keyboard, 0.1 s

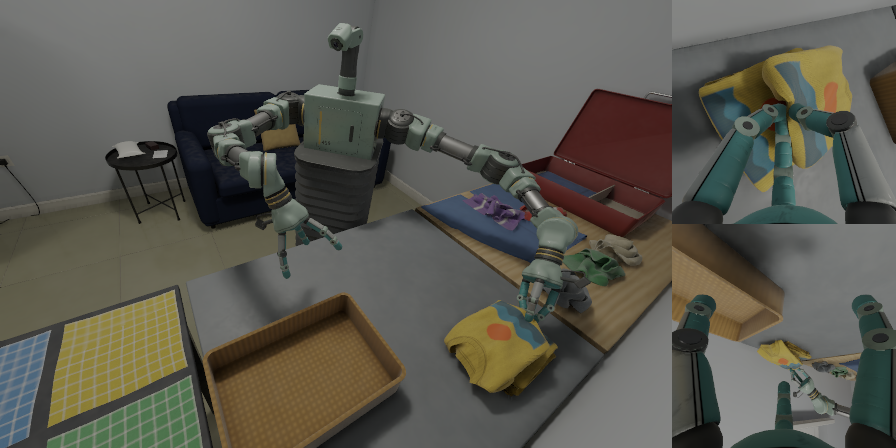R -27 507 529, 49 85 -21, 64 -18 75, 142, tips 0 -82 147, 71 41 147, -71 41 146. L 549 588 425, -32 70 -64, -64 -66 -39, 0, tips 0 14 146, 6 0 149, -3 -3 148. Base. Camera 1492, 5 61 79, 100 -8 0

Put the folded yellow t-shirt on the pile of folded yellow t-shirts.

L> d4 f2 w2 z48
